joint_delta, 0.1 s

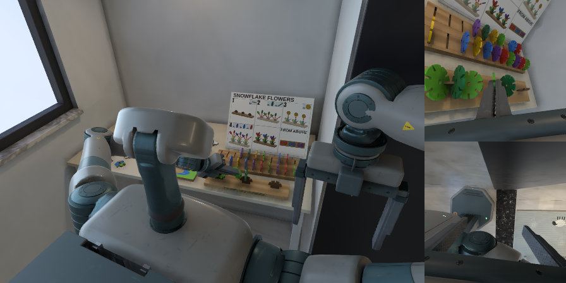R joints 6 123 58 139 -21 96 -110, 185 -277 421, 0 0 -100, 0 -100 0, 128. L joints 80 51 -100 123 -154 42 125, 650 118 80, 66 -48 -58, 11 -70 70, 3. Torso joints 608. Base. Camera -216 -247 845, 74 40 -54, 44 -89 -5

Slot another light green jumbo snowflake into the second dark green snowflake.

L480482508491481508508497 B500500500
